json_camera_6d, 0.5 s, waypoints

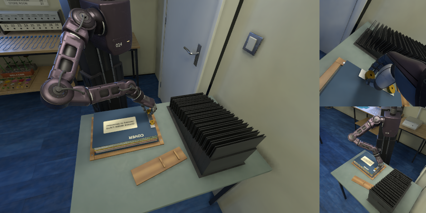R -62 22 803, -6 71 70, 99 -6 14, 17, tips 10 25 104, 17 55 106, 3 55 105, -11 49 103, -23 50 92. Base. Camera 660, 6 -72 -70
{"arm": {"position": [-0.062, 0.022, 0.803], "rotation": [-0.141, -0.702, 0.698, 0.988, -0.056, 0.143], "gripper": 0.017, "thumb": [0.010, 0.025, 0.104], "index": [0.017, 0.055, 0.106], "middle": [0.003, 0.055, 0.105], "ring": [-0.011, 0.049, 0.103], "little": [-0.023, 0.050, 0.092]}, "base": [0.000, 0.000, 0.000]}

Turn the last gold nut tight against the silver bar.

{"arm": {"position": [-0.061, 0.022, 0.804], "rotation": [-0.030, -0.699, 0.714, 0.998, 0.024, 0.065], "gripper": 0.000, "thumb": [0.016, 0.050, 0.096], "index": [0.017, 0.038, 0.099], "middle": [0.004, 0.046, 0.102], "ring": [-0.011, 0.047, 0.103], "little": [-0.023, 0.048, 0.092]}, "base": [0.000, 0.000, 0.001]}
